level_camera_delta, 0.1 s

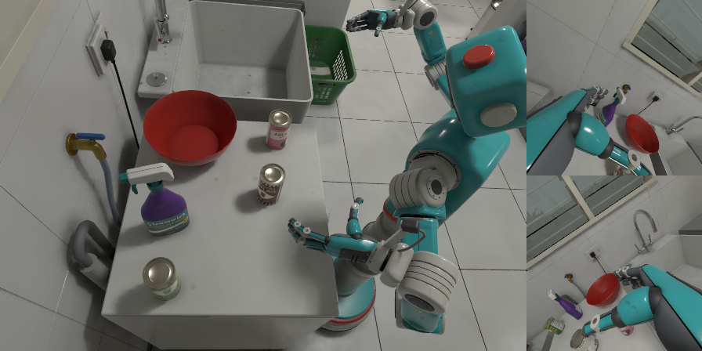R 289 466 736, -65 13 -75, -74 12 66, 63, tips 10 -8 81, 14 69 82, 3 70 83, -8 70 80, -19 69 68. L 131 430 221, -31 13 94, 93 -14 33, 63, tips 10 23 72, 14 -82 74, 3 -84 74, -8 -85 72, -19 -80 58. Camera 1676, 8 84 54, 100 -10 0

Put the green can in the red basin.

R500500500 L467524493492492498500t500497502i500500500m500502501r500502501l500500501
